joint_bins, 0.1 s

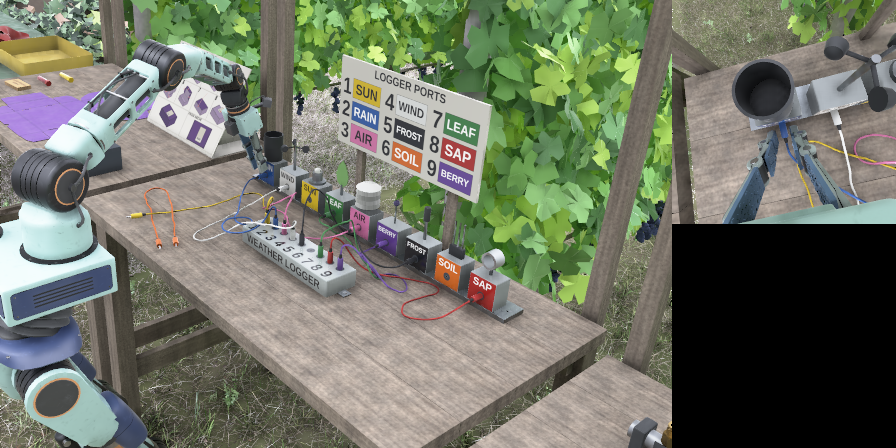R joints -19 59 14 56 -28 50 39, 719 280 81, 34 -1 -94, 1 -100 2, 23. Torso joints 368. Base. Camera -453 -1362 922, 60 66 -45, 76 -65 5

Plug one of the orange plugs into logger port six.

126 123 129 127 128 143 120 42 128 128 128 128
